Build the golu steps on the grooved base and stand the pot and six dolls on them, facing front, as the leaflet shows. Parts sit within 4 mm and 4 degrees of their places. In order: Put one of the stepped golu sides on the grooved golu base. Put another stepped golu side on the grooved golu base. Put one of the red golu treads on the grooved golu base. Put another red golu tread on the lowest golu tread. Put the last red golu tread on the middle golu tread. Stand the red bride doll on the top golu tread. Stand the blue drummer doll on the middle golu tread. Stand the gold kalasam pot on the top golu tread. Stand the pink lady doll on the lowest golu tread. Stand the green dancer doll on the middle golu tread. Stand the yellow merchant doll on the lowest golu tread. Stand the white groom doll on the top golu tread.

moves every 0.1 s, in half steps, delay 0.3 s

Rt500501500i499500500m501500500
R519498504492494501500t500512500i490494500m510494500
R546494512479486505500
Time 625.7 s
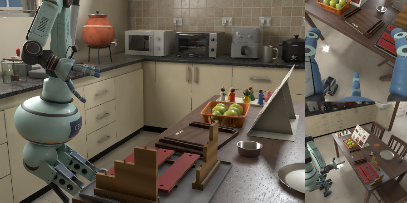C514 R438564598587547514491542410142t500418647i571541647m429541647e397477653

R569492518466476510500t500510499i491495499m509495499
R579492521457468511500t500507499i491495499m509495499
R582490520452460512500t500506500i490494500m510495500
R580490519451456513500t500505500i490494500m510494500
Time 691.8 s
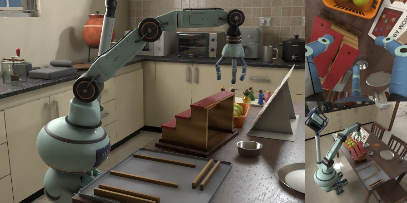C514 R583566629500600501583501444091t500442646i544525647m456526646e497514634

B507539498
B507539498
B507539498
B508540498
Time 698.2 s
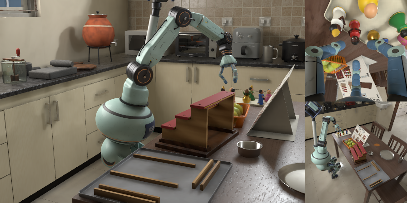C514 R610595766516592464598480492052t500466646i529517647m471517647e533502747

hold
hold
hold
R504516495499502502500t500504500i495497500m505498500
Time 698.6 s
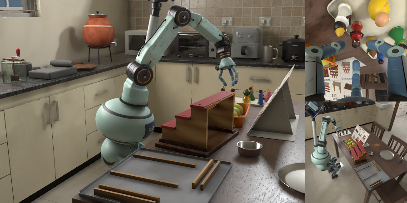C514 R610597765519592465598484509052t500466646i529517647m471517647e532501746

R505534489
R507538488t500504500i495497500m505497500
R505534489502500501500t500504500i495497500m504497500
R503524492t500504500i495497500m504497500
R502516494t500504500i495497500m504497500
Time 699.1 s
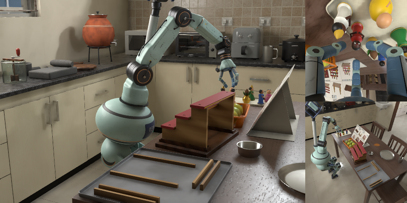C514 R611602764517592464598484508043t500470646i525515647m474515647e535503747

R502508497t500504500i495497500m505497500
Rt500504500i495497500m505497500
R500500500t500504500i495497500m505498500
Rt500504500i495497500m505497500
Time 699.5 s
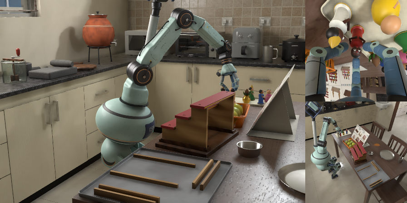C514 R611607762517592465599485508032t500475646i520511647m479512647e537504747

Rt500504501i495497500m505497500
Rt500504500i499499499m503498499
Rt500502498i495497497m505497497
Rt500505497i491495495m509495495
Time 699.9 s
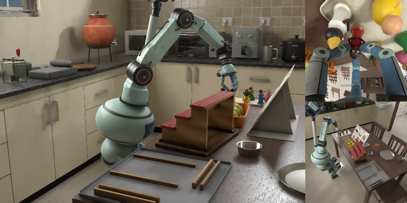C514 R612607762517592465599485508021t500479647i515508647m484509647e537504747

Rt500508496i487493494m511493494
Ri488494494
Ri489494494
Rm510495495
